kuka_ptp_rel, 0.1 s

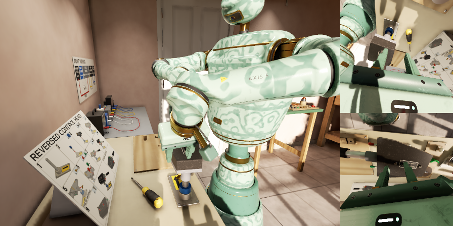R joints 88 -3 -94 88 112 -98 113, 383 108 210, 2 8 -100, -13 99 8, 39. L joints 92 56 -101 94 138 -79 -44, 459 233 217, -11 -46 -88, 99 -13 -5, 46. Torso joints 407. Base. Camera 635 599 455, -37 -89 -28, -92 38 -1

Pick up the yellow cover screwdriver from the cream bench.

R: PTP_REL {A1 -1.26, A2 0.58, A3 1.47, A4 0.60, A5 -0.93, A6 -0.80, A7 -9.88}
R: GRIP(43.8)
L: PTP_REL {A1 2.10, A2 -6.43, A3 -3.39, A4 -1.80, A5 -2.90, A6 -0.78, A7 9.39}
L: GRIP(48.9)
